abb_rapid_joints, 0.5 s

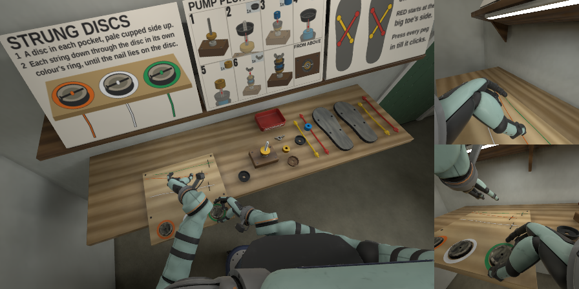R joints 15 -1 -64 82 -4 -36 99, 288 215 11, -11 76 -64, 99 15 1, 39, tips 13 4 105, 12 75 105, 5 36 62. L joints -10 24 -13 120 -7 -81 149, 412 346 89, 76 -10 -64, -13 -99 0, 42, tips 13 -2 104, 13 -77 105, 5 -36 62. Torso joints 322. Base. Camera 80 192 802, 54 1 -84, -5 -100 -4
T_ROB_R: MoveAbsJ [14.5,-1.4,-63.5,82.4,-4.2,-36.1,98.9], vmax, fine, tool0;
T_ROB_R: g_MoveTo 38.6;
T_ROB_R: Set_thumb [12.7,4.2,104.7];
T_ROB_R: Set_index [12.4,74.5,105.3];
T_ROB_R: Set_middle [5.4,36.3,62.3];
T_ROB_L: MoveAbsJ [-9.7,24.4,-13.4,120.0,-7.0,-81.3,149.5], vmax, fine, tool0;
T_ROB_L: g_MoveTo 42.4;
T_ROB_L: Set_thumb [12.5,-1.6,104.3];
T_ROB_L: Set_index [12.7,-76.9,105.4];
T_ROB_L: Set_middle [5.2,-36.4,62.3];
Set_torso [322.1];
Set_base [0.0,0.0,0.0];

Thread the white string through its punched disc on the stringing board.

T_ROB_R: MoveAbsJ [14.6,1.7,-61.4,94.0,4.0,-47.1,97.6], vmax, fine, tool0;
T_ROB_R: g_MoveTo 39.0;
T_ROB_R: Set_thumb [12.7,4.3,104.8];
T_ROB_R: Set_index [13.2,74.6,105.3];
T_ROB_R: Set_middle [5.4,36.1,62.4];
T_ROB_L: MoveAbsJ [-9.7,24.3,-13.4,120.0,-7.0,-81.3,149.4], vmax, fine, tool0;
T_ROB_L: Set_thumb [12.5,-2.0,104.4];
T_ROB_L: Set_index [12.7,-76.3,105.4];
T_ROB_L: Set_middle [5.2,-36.5,61.7];
Set_base [0.1,0.0,0.0];
